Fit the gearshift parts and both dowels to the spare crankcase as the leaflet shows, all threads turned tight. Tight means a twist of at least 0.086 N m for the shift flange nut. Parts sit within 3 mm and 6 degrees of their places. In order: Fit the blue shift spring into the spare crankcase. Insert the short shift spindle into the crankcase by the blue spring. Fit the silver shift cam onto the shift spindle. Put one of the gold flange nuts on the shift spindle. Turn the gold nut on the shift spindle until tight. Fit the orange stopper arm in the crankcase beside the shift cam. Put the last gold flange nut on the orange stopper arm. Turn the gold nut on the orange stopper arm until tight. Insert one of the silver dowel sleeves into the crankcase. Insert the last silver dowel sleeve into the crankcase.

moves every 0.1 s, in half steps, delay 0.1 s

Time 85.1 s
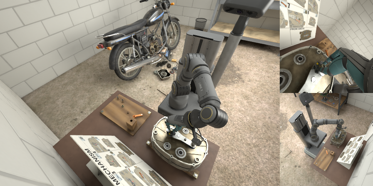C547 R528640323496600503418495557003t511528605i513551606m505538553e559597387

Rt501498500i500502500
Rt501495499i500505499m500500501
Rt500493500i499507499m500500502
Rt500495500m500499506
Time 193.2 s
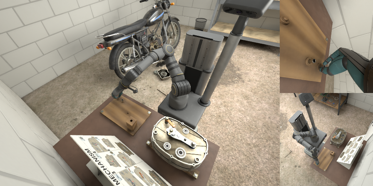C547 R452669400484594530411500454001t513530605i513550606m505536562e537620455

Rt501505498i501495498
Rt501509496i501491496m500500498
Rm500500497
Rt501510497i502490497
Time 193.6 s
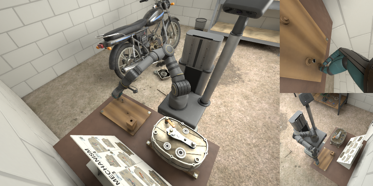C547 R452669400484594530411500454000t513531604i513548605m505536561e537620455

Rm500500497
hold
hold
Rm500500497
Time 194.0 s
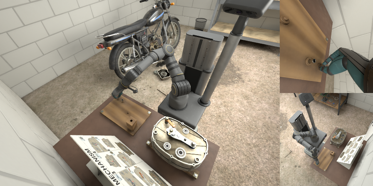C547 R452669400484594530411500454000t513531605i514548606m505536558e537620455

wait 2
Rm500500498
hold
R498502500
Rm500501498
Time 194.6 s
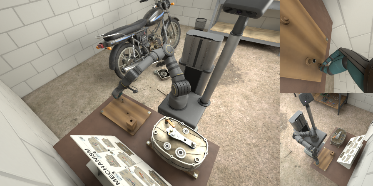C547 R452669400484594530411500454000t513531605i514548606m505537554e537620455

hold
hold
R500492500
R502482496e499502504
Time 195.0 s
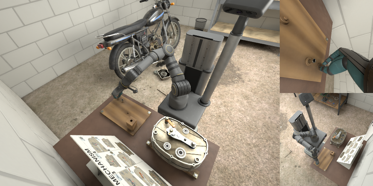C547 R451669400484594530411500453000t513531605i514548606m505538553e537620455

R512464483500494500500
R525452465498488498500
R548442438498478498500
R566438414497470496500e497496494
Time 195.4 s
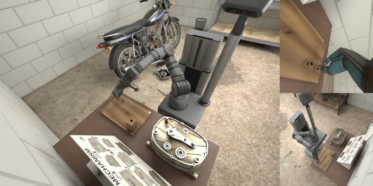C547 R456661395483594528415500448000t513531605i514548606m505538553e537620455

R580442397497462496500e487502494
R584446394497456496500e477506493
R587450392496450498500e471504488
R587452390496446498500e464502483
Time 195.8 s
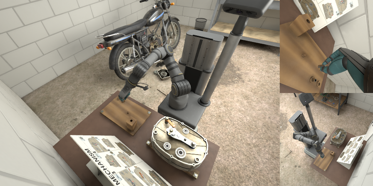C547 R470651376478595522431501428000t513531605i514548606m505538553e534620454

R587458388498444498500e457500474
R589460389498442500500e454496464
R589462387498444502500e453490456
R589464387500446502500e457484446
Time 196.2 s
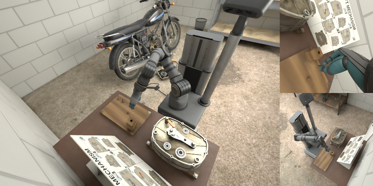C547 R484644358473595513456500410000t513531605i514548606m505538553e529619450

R589468387500450502500e460476434
R589474389501452504500t502509497e467472427
R587480392499460504500e478468423
R580490399499466504500e488468424
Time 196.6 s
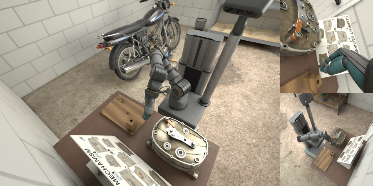C547 R502638335467594504489500401000t513531605i514548606m505538553e521614435

R558506423500478502500e493476443
R537520450500486502500
R515518478
R505510493
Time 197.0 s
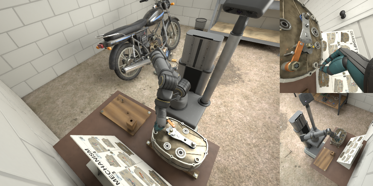C547 R511640324466594501500501400000t514531605i514548606m505538553e520610427

hold
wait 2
R498502500
R498506500
R498510502498500502500
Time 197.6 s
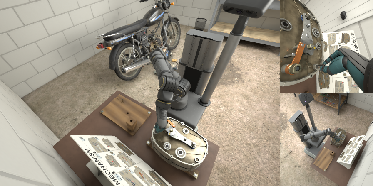C547 R511641324466594500500500400000t514531605i514548606m505538553e520610427

R498510502
R498508500
R498506498
R498506500
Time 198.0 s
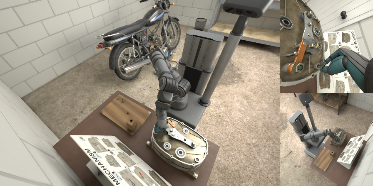C547 R510642324465594499500499400000t514531605i514548606m505538553e520610428

R500506500
R500508500
R500510500
R498510500
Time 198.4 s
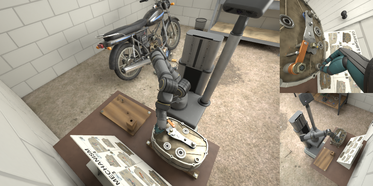C547 R511644324465594499500499400000t514531605i514548606m505538553e520610428

R498510500
R498508500
R500506500
R498500500
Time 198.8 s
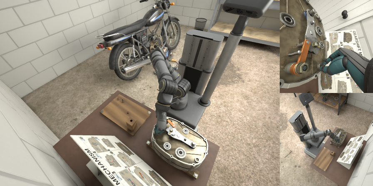C547 R511645324465594499500499400000t514531605i514548606m505538553e520610428

hold
hold
hold
hold
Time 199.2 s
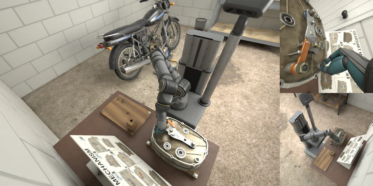C547 R510645324465594499500499400000t514531605i514548606m505538553e520610428

hold
R500500500500498500500t501507498i501492497
Rt500502499i500497499
R500500500500496500500t500499500i500501500
Rt500499500i500501500
Rt500498500i500502500
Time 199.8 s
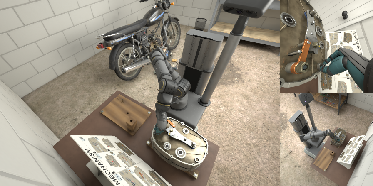C547 R511645324465594499501499400001t514529605i514550606m505538553e520611428

R498496500t500501500i500500499
R500480500500504500500t500497500i500503500
R499464506500506500500t500493500i500507500m500499504
R484460530493508495500i499506500
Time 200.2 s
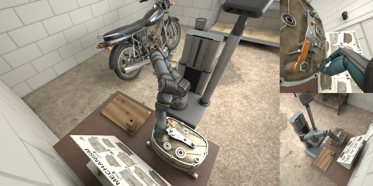C547 R511643324465594499501499400004t514528605i514552606m505538553e521610428

R460470557485512490500t499496500m500499507e490540563
R436488589472518482500m500500503e491574604
R422502607462524481500m500500502e504598624
R414512616464530485500i500499500m500500502e526600624
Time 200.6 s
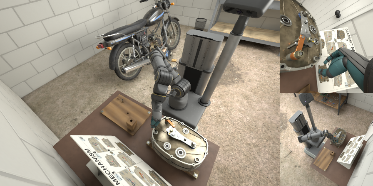C547 R503639335471595491492488401011t513522605i513557606m505536559e520621444

R414518616473536490500e559574606
R417524614486542496500e582538581
R417528612494544497500m500500502e597508561
R417530610502546500500e596490541
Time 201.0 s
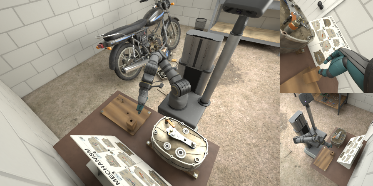C547 R488642356473594481469473409011t513522605i513556606m505536560e532631461

R418532606508548501500e580482522
R418538604522548499500m500501501e557468499
R418542600535546496500e533452480
R419548596543542493500e515440466
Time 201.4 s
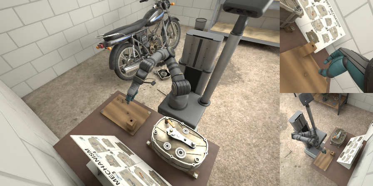C547 R475647374470595492447476419011t513522605i513556606m505536562e543629463

R426550585543536493500e499444462
R445552564533526494500
R467548538519514496500
R486532514508506499500
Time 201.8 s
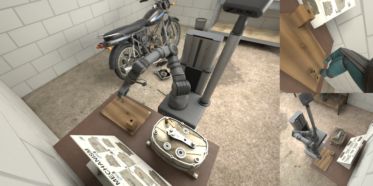C547 R462657392476594524428499431011t513522605i513556606m505537562e544619457

hold
R498504498
hold
hold
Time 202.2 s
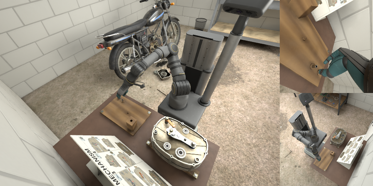C547 R461661393477594526427500432011t513522605i513556606m505537562e544619457

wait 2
R501514496498500500500
R501528494
R501536496
R498532498t500504500i500497500
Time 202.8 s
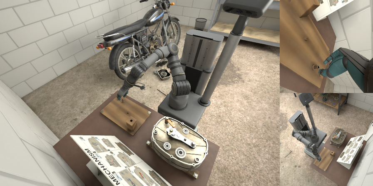C547 R461664393477594525427500432011t513522605i513556606m505537562e544619457

R498526502t500506500i500494500
R496520503t500506500
R496514503t500506500i500494500
Rt500506500i501494500
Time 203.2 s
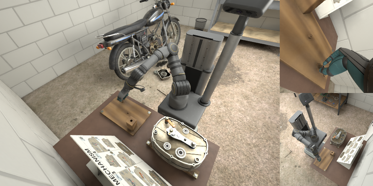C547 R461668393477594525427500432002t513529605i513550606m505537562e544619457

Rt500506500i501494500
R500500498t500504499i500496499
Rt501507497i501492497m500500498
Rt501509496i502491496m500500497
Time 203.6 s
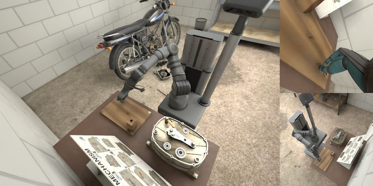C547 R461669393477594525427500432000t513530606i513549606m505537562e544619457

hold
Rt501512497i502490497m500500497
Rt501511497
hold
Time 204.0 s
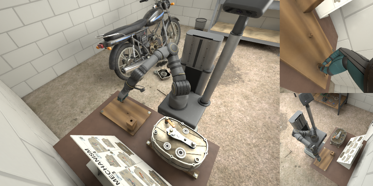C547 R461669393477594525427500432000t512531605i514548606m505537558e544619457

Ri501489496m500500497
hold
hold
R498492500t502510497m500500498e498506504
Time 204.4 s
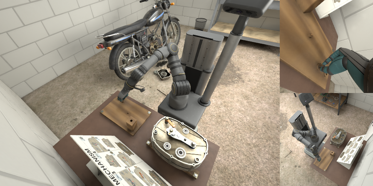C547 R461669393477594525427500432000t512531605i514548606m505537556e544619457

R501480496e498506504
R512464483500496500500
R531450464500492498500m500501498
R554440438499484496500
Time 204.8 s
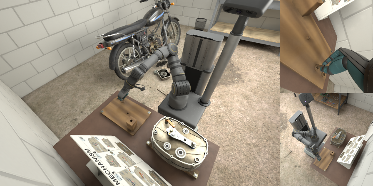C547 R463663391476594524428500431000t513531605i514548606m505537554e544619457

R573436419499476496500e491494493
R587436404497470496500e483496492
R591440401497466496500e474496486
R594444397497464494500e466492480
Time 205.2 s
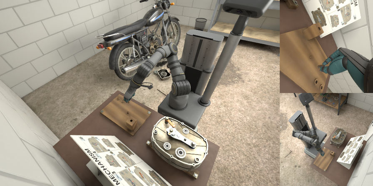C547 R477652375475595519440500420000t513531605i514548606m505538553e542618455

R594448397497460494500e461488471
R594450395497456496500e458484464
R594452395497454496500e457482458
R594454393498454498500e456478448
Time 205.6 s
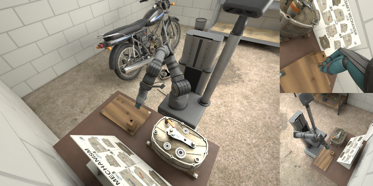C547 R494642356473596511463500407000t513531605i514548606m505538553e535615449

R596458394498454498500e459476440
R596460394498452500500e464472433
R596462395496452499500e471470428
R596466394498452502500e478468421
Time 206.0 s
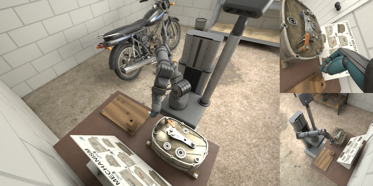C547 R512635337472596502492500400000t513531605i514548606m505538553e528610437

R596470394498454502500e487466414
R597474392498456504500t503511497e498466407
R597478392498460504500e510466405
R599486392497462506500e525468402
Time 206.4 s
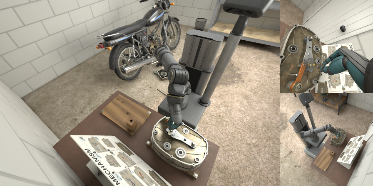C547 R527630319471595495517499401000t513531605i514548606m505538553e527605425

R597498392497464506500e537470402
R592518397498470504500e544476407
R581538408498474504500e543484417
R557552435498482504500e530492443
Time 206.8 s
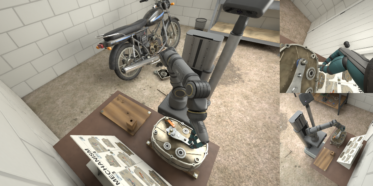C547 R545631300470595488537500407000t514531605i514548606m505538553e533599407

R529556463498488502500
R508540487
hold
R498506500
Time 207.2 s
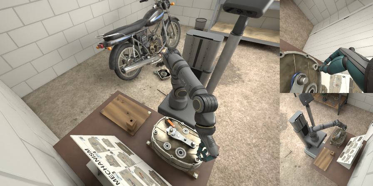C547 R551639293469594485544500410000t514531605i514548606m505538553e536598399

hold
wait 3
R496498499
hold
hold
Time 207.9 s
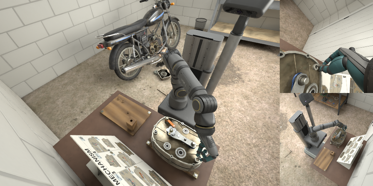C547 R551640293470594485543500410000t514531605i514548606m505538553e536598399

R498498502
hold
hold
hold
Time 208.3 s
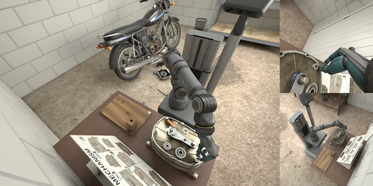C547 R550640293470594485543500410000t514531605i514548606m505538553e536598400

R500502500502500502500
R500506500501500506500t500511496
R500510500503500508500
R498510500
R498508500501500504500
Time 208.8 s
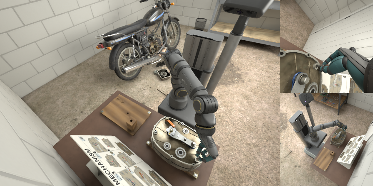C547 R551641293466593486543502410000t513531605i514548606m505538553e538598399

R498508500
R498506500
R498506500
R498508502
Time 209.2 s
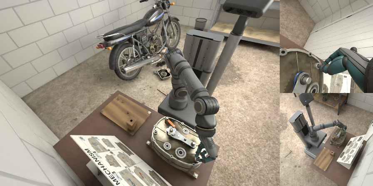C547 R550642293465593486543503410000t513531605i514548606m505538553e538598399

R500510502
R500512502
R498512500
hold
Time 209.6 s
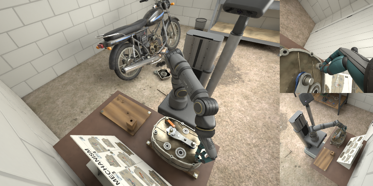C547 R551644293465593486543503410000t513531605i514548606m505538553e538598399

R498504500
hold
R498500500
hold
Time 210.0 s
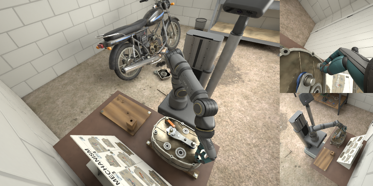C547 R550645293465593486543503410000t513531605i514548606m505538553e538598399

hold
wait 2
Rt502510497
Ri501490497
Rt501505499i501495499
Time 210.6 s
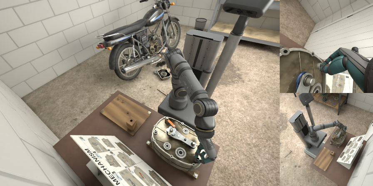C547 R550645293465593486543503410000t513531605i513548606m505538553e538598399

R498500502502498500500t499500500i501500500
Rt499499500i500501500
R498500500500498500500t500499500i500502500
R498500500t500498500i499502500
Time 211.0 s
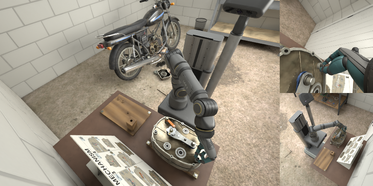C547 R550645293465593486544504410002t513529605i513550606m505538553e538598399

Rt500499500
R500488502t500496499i499505499m500500501
R501468504500502500500t500491499i500510498m500501503
R490452515499502496500t500490499i500511499m500499505
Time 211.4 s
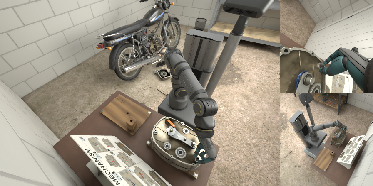C547 R551643293465593486544503410008t513525605i513554605m505538554e538598399

R468444530493500491500i500507500m500498507
R441442551488498482500m500498506
R419438568483496478500
R409440577479494473500m500500502e403560592
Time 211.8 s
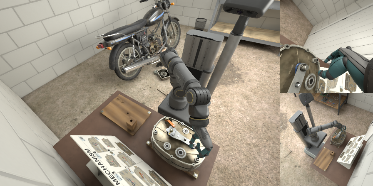C547 R543632301473594480545494411018t513518604i513561605m505536561e529601409

R409444579479494473500i500499500e412568587
R421454566485496478500e435562568
R441464551490498485500m500500501
R464476530
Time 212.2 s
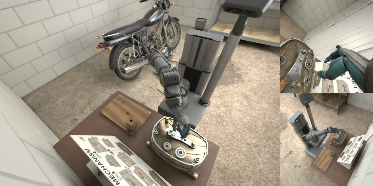C547 R529623313487594469545477414018t513518604i513561605m505536562e516612422

R482488514
hold
hold
hold
hold
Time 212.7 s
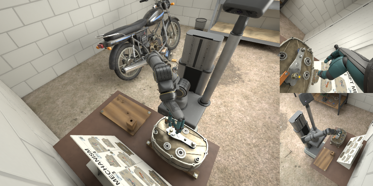C547 R527622315488594468545477414018t513518604i513561605m505536562e515613424

hold
hold
R500500498
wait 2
R500500500
hold
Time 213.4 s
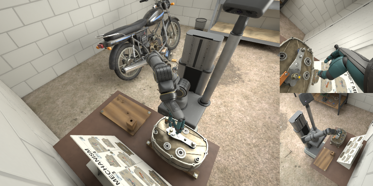C547 R527622315488594468545477414018t513518604i513561605m505536562e515613423

hold
hold
hold
hold
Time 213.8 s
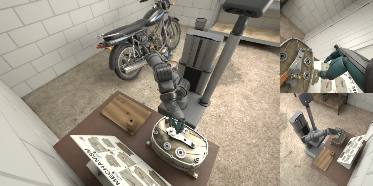C547 R527622315488594468545477414018t513518604i513561605m505536562e515613424

hold
hold
hold
hold
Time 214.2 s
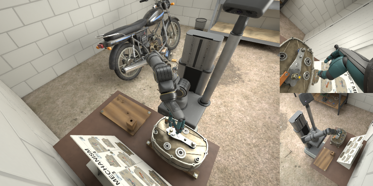C547 R527622315488594468545477414018t513518604i513561605m505536562e515613424

done
